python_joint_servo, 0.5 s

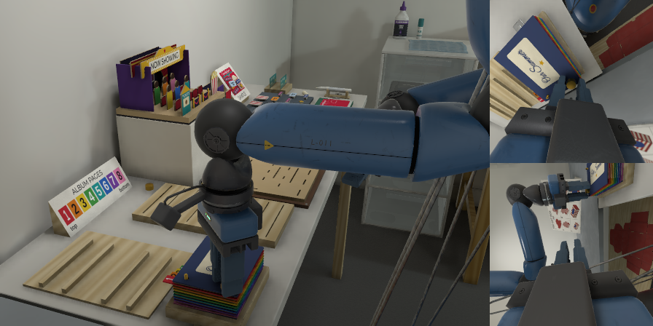R joints -28 -29 100 88 -62 -22, 202 71 179, -3 98 -18, 10 -17 -98, 13. L joints 21 -21 111 0 -89 -141, 286 293 79, 0 0 -100, -86 51 0, 25. Torso joints 830. Base. Camera -43 731 509, 51 -75 -42, -82 -57 0
right.servo_j([-0.483, -0.503, 1.738, 1.544, -1.087, -0.381])
right.gripper.move(0.013)
left.servo_j([0.360, -0.373, 1.934, -0.001, -1.558, -2.467])
left.gripper.move(0.025)
torso.move(0.830)
base.move(0.000, 0.000, 0.000)

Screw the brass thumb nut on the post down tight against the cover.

left.servo_j([0.356, -0.373, 1.932, -0.003, -1.557, -1.383])
